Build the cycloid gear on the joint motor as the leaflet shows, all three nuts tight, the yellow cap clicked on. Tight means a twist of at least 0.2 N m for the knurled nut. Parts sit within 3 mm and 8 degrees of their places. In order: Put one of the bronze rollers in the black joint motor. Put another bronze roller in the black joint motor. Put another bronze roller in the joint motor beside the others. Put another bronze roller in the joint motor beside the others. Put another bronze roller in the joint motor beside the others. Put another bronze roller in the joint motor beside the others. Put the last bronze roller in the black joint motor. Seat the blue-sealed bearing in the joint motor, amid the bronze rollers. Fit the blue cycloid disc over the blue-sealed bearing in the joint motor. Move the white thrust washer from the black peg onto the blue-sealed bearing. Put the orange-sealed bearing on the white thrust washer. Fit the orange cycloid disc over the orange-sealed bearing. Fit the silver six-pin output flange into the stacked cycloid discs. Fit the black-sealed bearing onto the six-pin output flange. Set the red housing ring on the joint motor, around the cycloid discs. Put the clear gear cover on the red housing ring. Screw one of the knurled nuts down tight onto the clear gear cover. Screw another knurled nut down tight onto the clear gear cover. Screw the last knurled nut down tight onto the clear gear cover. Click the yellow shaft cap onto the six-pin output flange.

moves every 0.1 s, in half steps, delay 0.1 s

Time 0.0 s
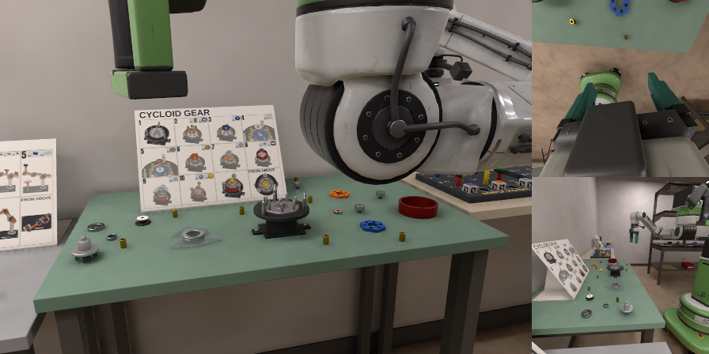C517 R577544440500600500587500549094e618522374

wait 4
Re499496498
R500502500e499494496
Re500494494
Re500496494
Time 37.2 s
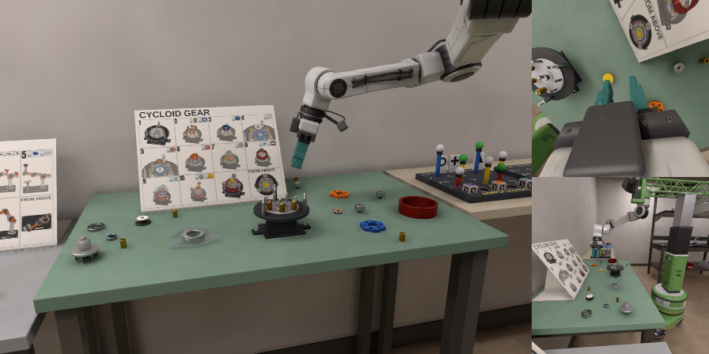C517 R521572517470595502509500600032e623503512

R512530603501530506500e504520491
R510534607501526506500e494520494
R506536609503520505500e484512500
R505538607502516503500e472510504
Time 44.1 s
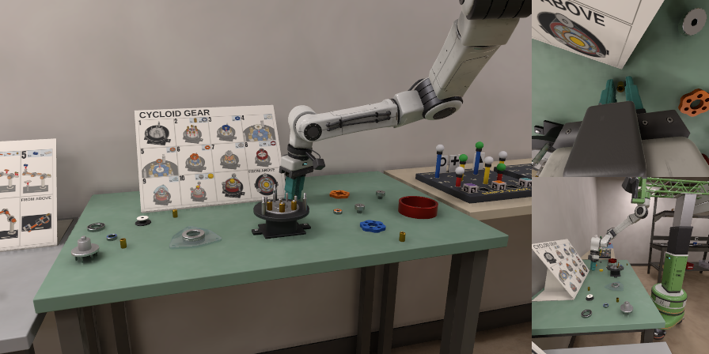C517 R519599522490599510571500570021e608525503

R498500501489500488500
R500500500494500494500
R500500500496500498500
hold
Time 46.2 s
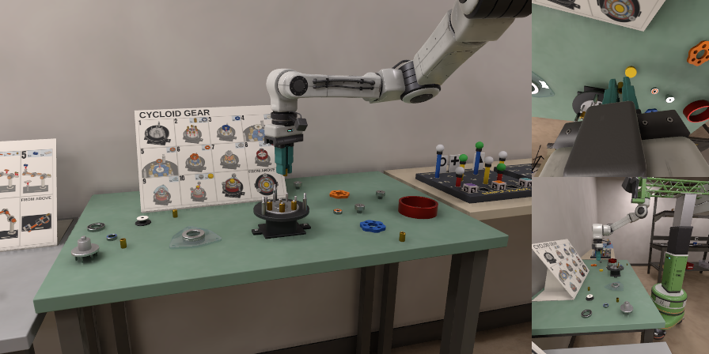C517 R512574503500600500581500559012e599516509

R462478395498522501500e445520483
R463480402498520501500e444514486
R468486410500518500500e442492496
R475504431500514500500e452490497
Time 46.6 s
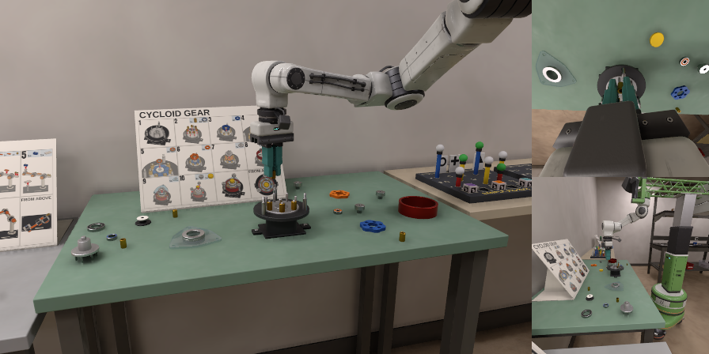C517 R504570481500600500589500546012e587520506

R483520454500510500500e472504491
R492532474e489518488
R496532489498502501500e499516489
R499522498
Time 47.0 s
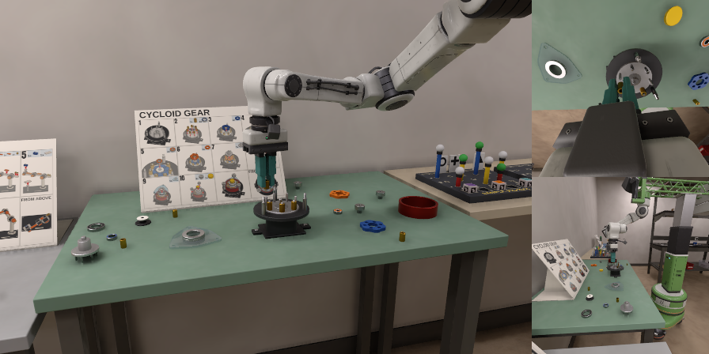C517 R501574472500600500591500541012e580520505

hold
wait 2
R500500500
R500504500
R500508500
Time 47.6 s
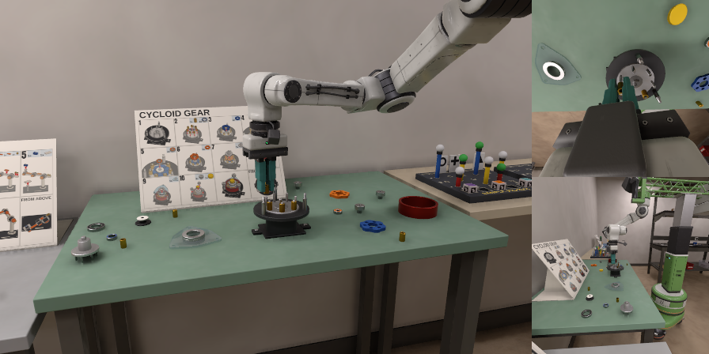C517 R501576473500600500591501540012e581521504

R502510499
R502510499
R500510500
R500510500
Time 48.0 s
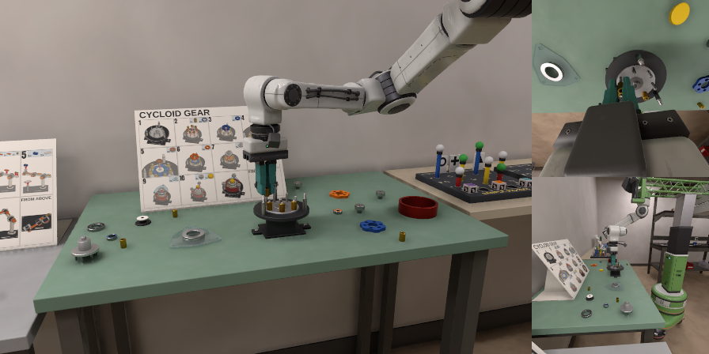C517 R501578472500600500591501541012e581522503

R500500500
hold
R501498502
hold
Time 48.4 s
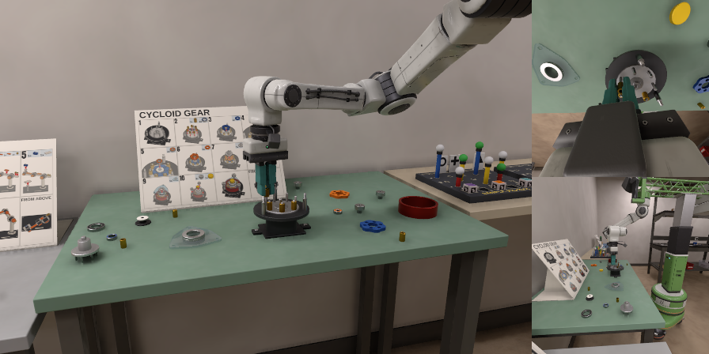C517 R501578472500600500591501540012e581522503

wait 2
R500498500
R498496501
hold
R500498500
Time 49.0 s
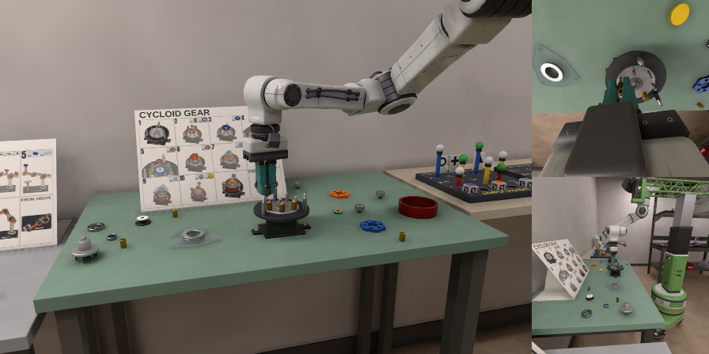C517 R501578473500600500591501540012e581522503

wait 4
R498500497
hold
hold
hold
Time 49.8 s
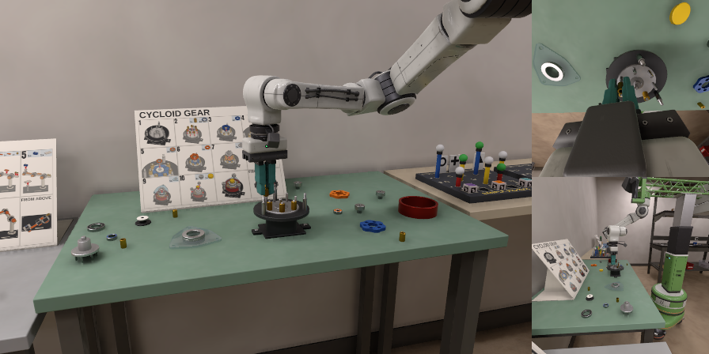C517 R500578472500600500591501540012e581522503

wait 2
R500502500
R500506500
R500510500
R500500500
hold
